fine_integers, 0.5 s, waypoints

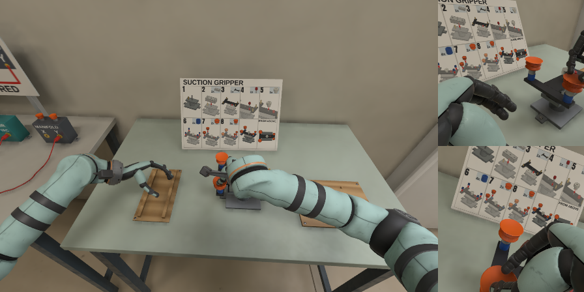R 460 22 165, 10 41 -90, 97 -24 0, 5, tips 13 26 105, 13 52 105, 5 37 62. L 438 188 151, -26 -72 -65, -94 34 0, 55, tips 12 -6 105, 18 -73 106, 3 -73 106. Base. Camera 98 6 626, 73 4 -68, 6 -100 0
45950,2214,16462,-22245,-17462,-4984,528,1315,2637,10475,1306,5182,10526,529,3666,6229,43842,18771,15129,13575,-19265,6298,5500,1244,-570,10481,1770,-7327,10575,298,-7333,10555,0,0,0

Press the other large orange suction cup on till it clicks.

45939,2414,15462,-22257,-17474,-4970,473,1276,2635,10480,1296,5226,10518,517,3660,6203,43906,18706,15153,13589,-19291,6284,5503,1247,-537,10481,1769,-7341,10575,300,-7346,10557,6,-10,1
